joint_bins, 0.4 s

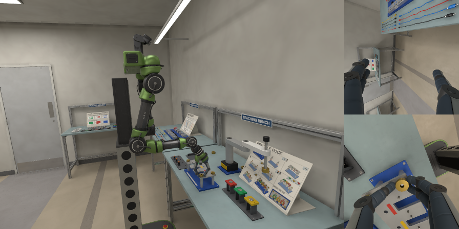R joints 1 -25 115 -16 -55 -153, 358 -249 926, -2 1 -100, -92 39 2, 22, tips 0 -21 146, 12 18 147, -12 18 148. L joints 88 -12 135 0 -108 0, 93 631 1134, 3 82 -58, -2 -58 -82, 126, tips 0 75 145, 12 -74 147, -12 -74 147. Torso joints 801. Base. Camera -92 -1285 1522, 25 96 -16, 96 -26 -6

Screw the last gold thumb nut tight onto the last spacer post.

128 128 128 128 128 128 4 128 154 112 128 107 118 128 107 118 128 128 128 128 128 128 255 128 128 128 128 128 128 128 128 128 128 128 128 128
